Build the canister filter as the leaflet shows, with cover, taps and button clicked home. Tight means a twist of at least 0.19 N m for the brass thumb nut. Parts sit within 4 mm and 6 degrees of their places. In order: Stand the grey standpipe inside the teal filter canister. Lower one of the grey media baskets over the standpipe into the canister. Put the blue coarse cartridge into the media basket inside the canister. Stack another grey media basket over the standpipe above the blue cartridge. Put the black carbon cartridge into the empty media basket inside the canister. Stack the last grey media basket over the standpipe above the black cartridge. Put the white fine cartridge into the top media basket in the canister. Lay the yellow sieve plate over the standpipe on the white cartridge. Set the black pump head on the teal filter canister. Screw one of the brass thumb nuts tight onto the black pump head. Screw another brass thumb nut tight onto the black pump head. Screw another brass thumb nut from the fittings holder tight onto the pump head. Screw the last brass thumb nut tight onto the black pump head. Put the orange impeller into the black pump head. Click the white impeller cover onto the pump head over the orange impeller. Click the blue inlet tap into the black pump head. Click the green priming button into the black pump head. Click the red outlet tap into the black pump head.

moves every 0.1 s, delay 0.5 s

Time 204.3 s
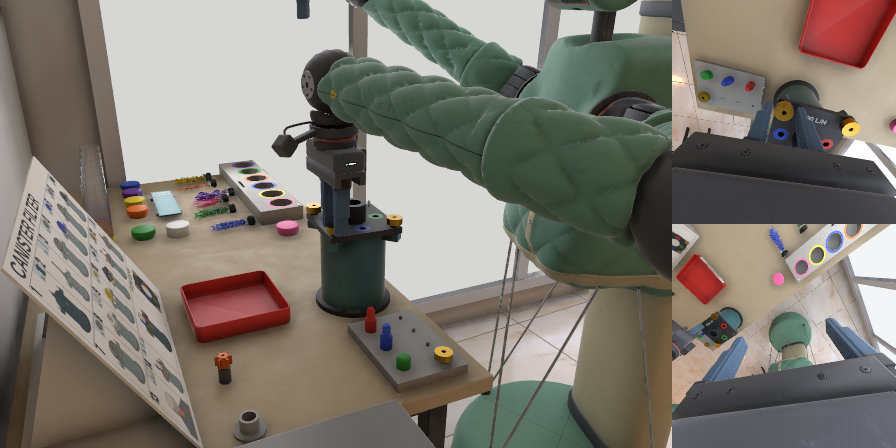C522 R484509545500600500497500600110e519491660 L499582450500600500450500587032e572536348

hold
hold
hold
L501498501500500500484
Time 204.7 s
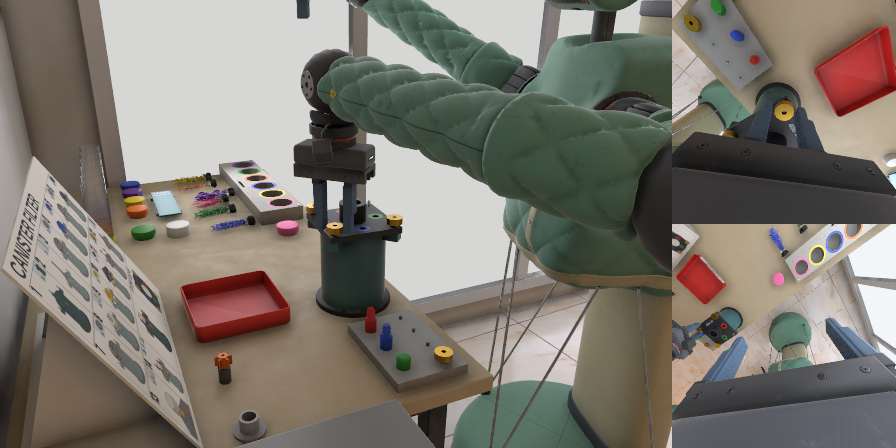C522 R484509545500600500497500600110e519491660 L499582450500600500406500534032e572535348

hold
hold
hold
hold
hold
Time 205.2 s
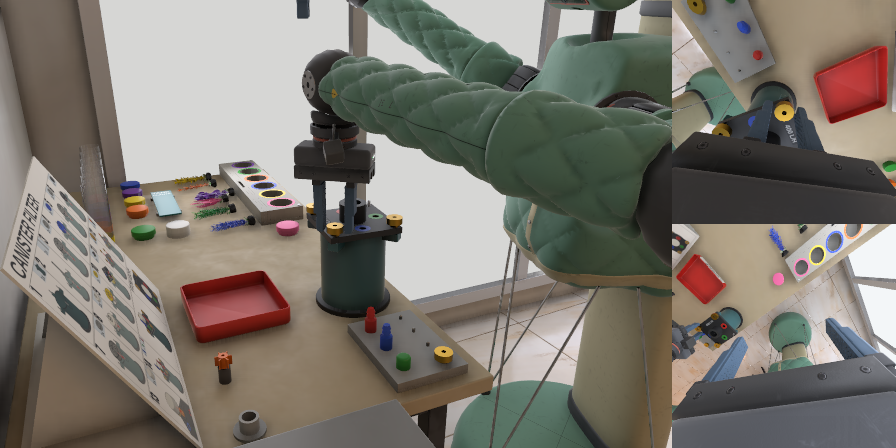C522 R484509545500600500497500600110e519491660 L499582450499600500403499524032e573534348

L501498501499504500500
L501498501499512500500
L501498501500525500500
L501498501500542500500e495504502
L501498501500552500500
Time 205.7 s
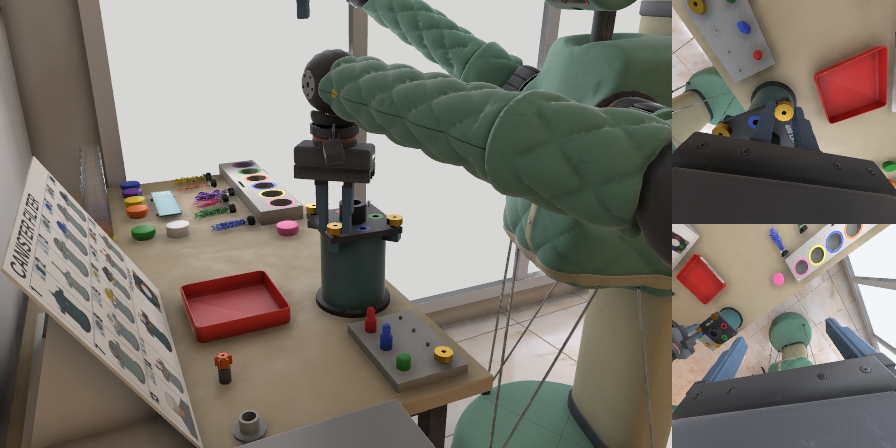C522 R484509545500600500497500600110e519491660 L499582450500600500403500524025e573534348

L500498501500556500500e495504502
L500498501500555500500
L500498501500557500500
L501498501500556500500e494504503
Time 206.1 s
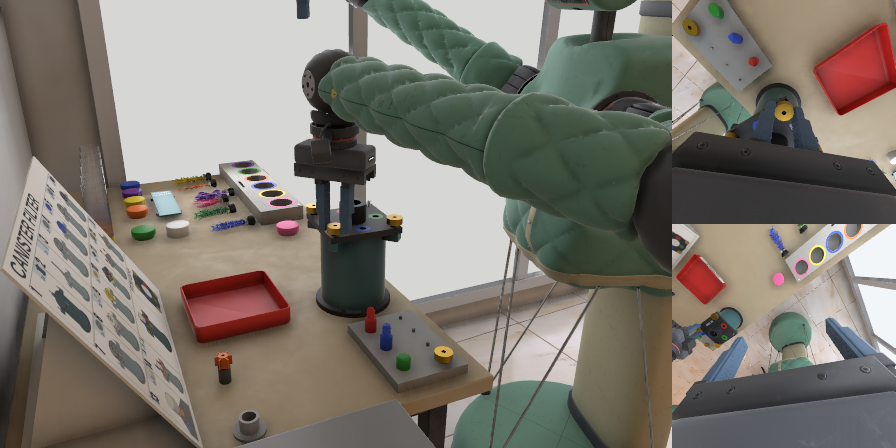C522 R484509545500600500497500600110e519491660 L499582450500600500413500549025e572535348

L501499501500556500500
L501499501500556500500
L501498501500557500500e495505502
L501498502500557501500
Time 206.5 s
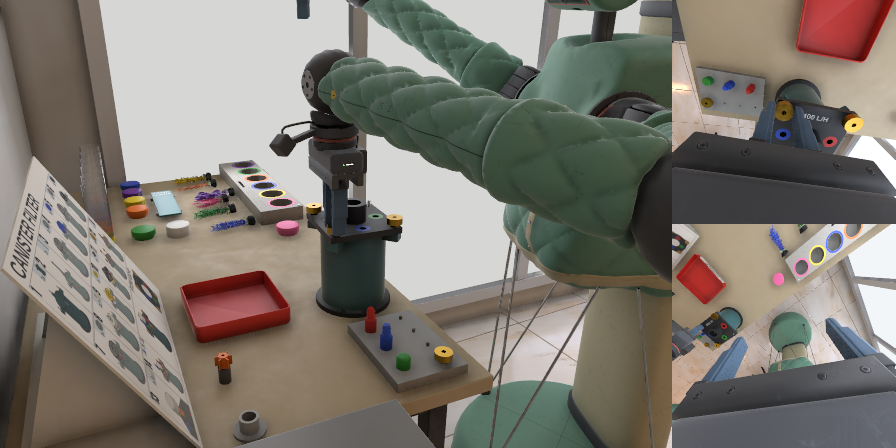C522 R484509545500600500497500600110e519491660 L499582450500600500476500597025e572537347

L501498502500556501500
L501499502500557500500e494506502
L501499502500556500500
L501499502500557500500e495504502
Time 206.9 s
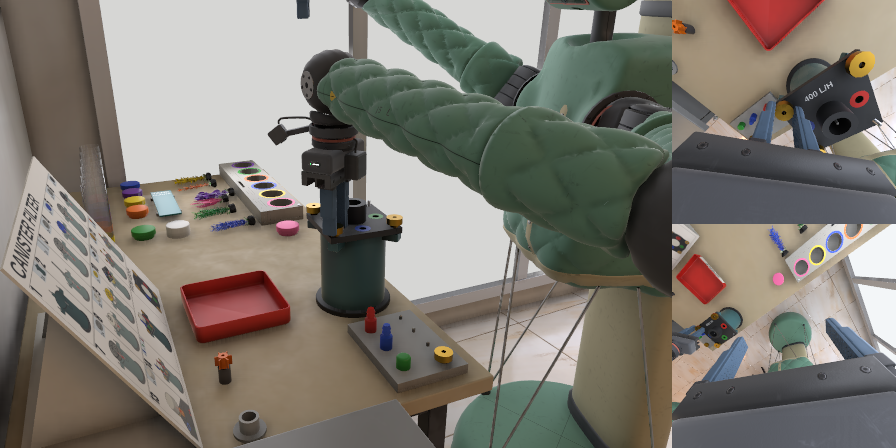C522 R484509545500600500497500600110e519491660 L499582450500600500556500583025e571539347

L501499502500558500500
L501499502500557500500
L501499502500557500500e496505501
L501499502500557500500
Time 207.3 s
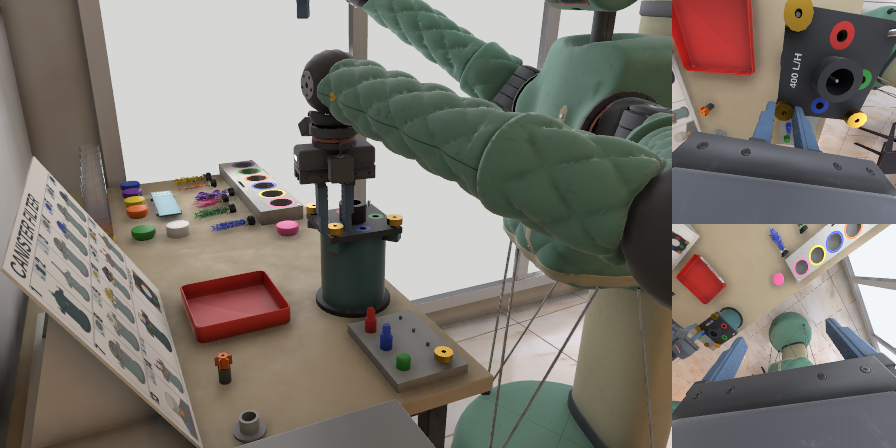C522 R484509545500600500497500600110e519491660 L499582450500600500599500516025e571541347

L501499502500556500500
L501499502500548500500e496505501
L501499502500532500500
L501498501500523500500
